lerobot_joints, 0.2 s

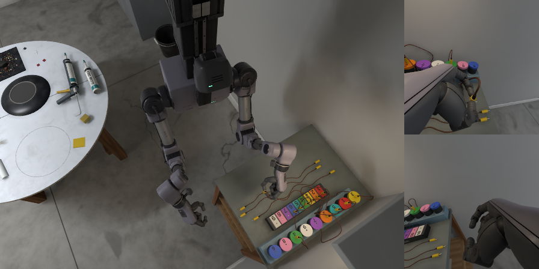R joints 29 -3 120 23 -103 47, 563 -146 206, 9 71 -70, 96 -24 -12, 9, tips 16 30 108, 22 63 110, 5 43 74, -11 40 66, -27 38 60. L joints 29 -4 120 22 -103 47, 561 145 204, 9 -70 -71, -96 -24 12, 0, tips 15 -35 108, 22 -56 109, 5 -45 63, -12 -43 56, -28 -40 51. Torso joints 513. Base. Camera 652 -183 1367, -37 12 -92, 32 95 -1
{"right_j1.pos": 29.3, "right_j2.pos": -2.9, "right_j3.pos": 119.8, "right_j4.pos": 22.8, "right_j5.pos": -102.6, "right_j6.pos": 47.0, "right_grip.pos": 9, "right_thumb_x.pos": 15.7, "right_thumb_y.pos": 29.6, "right_thumb_z.pos": 108.2, "right_index_x.pos": 22.4, "right_index_y.pos": 63.2, "right_index_z.pos": 109.6, "right_middle_x.pos": 5.0, "right_middle_y.pos": 43.5, "right_middle_z.pos": 74.3, "right_ring_x.pos": -11.3, "right_ring_y.pos": 40.1, "right_ring_z.pos": 66.3, "right_little_x.pos": -27.0, "right_little_y.pos": 37.5, "right_little_z.pos": 59.7, "left_j1.pos": 29.0, "left_j2.pos": -3.6, "left_j3.pos": 120.0, "left_j4.pos": 21.6, "left_j5.pos": -102.9, "left_j6.pos": 46.6, "left_grip.pos": 0, "left_thumb_x.pos": 15.2, "left_thumb_y.pos": -35.1, "left_thumb_z.pos": 108.3, "left_index_x.pos": 21.7, "left_index_y.pos": -56.1, "left_index_z.pos": 109.5, "left_middle_x.pos": 5.0, "left_middle_y.pos": -44.8, "left_middle_z.pos": 62.6, "left_ring_x.pos": -11.8, "left_ring_y.pos": -43.1, "left_ring_z.pos": 55.8, "left_little_x.pos": -27.7, "left_little_y.pos": -40.1, "left_little_z.pos": 50.7, "t1.pos": 513.2, "forward.pos": 0.0, "left.pos": 0.0, "turn_left.pos": 0.0}

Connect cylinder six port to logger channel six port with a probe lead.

{"right_j1.pos": 29.4, "right_j2.pos": -2.7, "right_j3.pos": 119.7, "right_j4.pos": 22.9, "right_j5.pos": -102.5, "right_j6.pos": 47.0, "right_grip.pos": 10, "right_thumb_x.pos": 15.7, "right_thumb_y.pos": 29.7, "right_thumb_z.pos": 108.2, "right_index_x.pos": 22.2, "right_index_y.pos": 63.3, "right_index_z.pos": 109.9, "right_middle_x.pos": 5.0, "right_middle_y.pos": 43.5, "right_middle_z.pos": 74.4, "right_ring_x.pos": -11.5, "right_ring_y.pos": 40.1, "right_ring_z.pos": 65.7, "right_little_x.pos": -27.2, "right_little_y.pos": 36.9, "right_little_z.pos": 60.0, "left_j1.pos": 30.8, "left_j2.pos": -5.9, "left_j3.pos": 117.3, "left_j4.pos": 16.7, "left_j5.pos": -101.5, "left_j6.pos": 47.0, "left_grip.pos": 0, "left_thumb_x.pos": 16.9, "left_thumb_y.pos": -43.0, "left_thumb_z.pos": 104.4, "left_index_x.pos": 20.7, "left_index_y.pos": -48.2, "left_index_z.pos": 104.7, "left_middle_x.pos": 5.0, "left_middle_y.pos": -44.6, "left_middle_z.pos": 63.2, "left_ring_x.pos": -11.7, "left_ring_y.pos": -43.2, "left_ring_z.pos": 55.9, "left_little_x.pos": -27.4, "left_little_y.pos": -39.8, "left_little_z.pos": 51.1, "t1.pos": 513.2, "forward.pos": 0.1, "left.pos": -0.2, "turn_left.pos": 0.0}
